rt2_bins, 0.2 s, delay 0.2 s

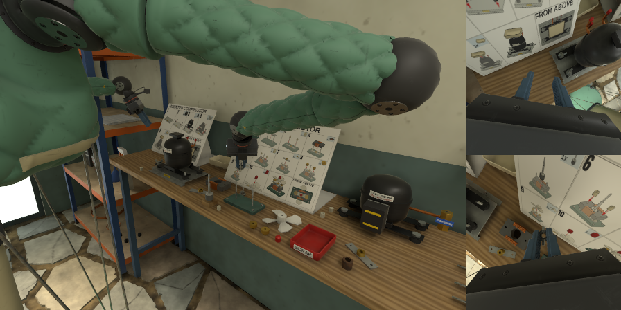R 621 -278 107, 43 26 -87, 52 -86 1, 14. L 677 273 206, 30 -38 -88, -78 -62 0, 39. Base. Camera -228 -720 459, 83 47 -31, 49 -87 0

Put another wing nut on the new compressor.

0 131 145 126 127 128 158 255 128 128 128 128 128 128 165 128 128 128
